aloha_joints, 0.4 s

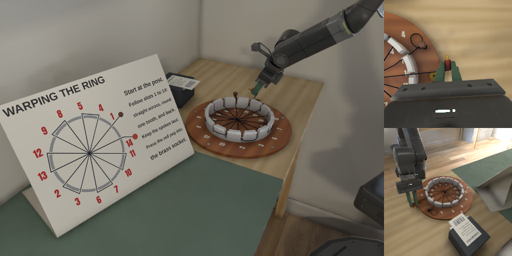R joints -21 35 93 -13 25 3, 622 122 46, 45 6 -89, 44 -88 16, 15. Torso joints 338. Camera -130 921 598, 68 -47 -56, -56 -83 1
[-0.362, 0.619, 1.624, -0.233, 0.444, 0.051, 0.13, 0.338]

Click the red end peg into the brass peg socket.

[-0.339, 0.631, 1.515, -0.008, 0.630, 0.031, 0.00, 0.338]
